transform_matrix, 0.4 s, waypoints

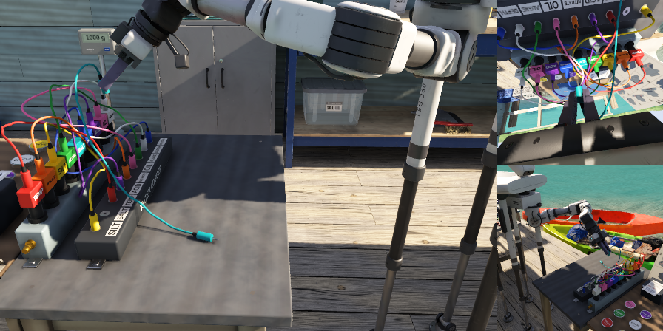R 885 -156 244, 67 -16 -72, 23 97 1, 13. Base. Camera 862 699 479, -26 -85 -46, -95 30 -1
matrix: -0.701 0.232 0.674 0.885 0.173 0.973 -0.156 -0.156 -0.692 0.007 -0.722 0.244; gripper: 0.013
base: 0.000 0.000 0.000

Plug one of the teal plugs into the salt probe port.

matrix: -0.574 0.331 0.749 0.955 0.203 0.944 -0.262 -0.163 -0.793 0.002 -0.609 0.204; gripper: 0.000
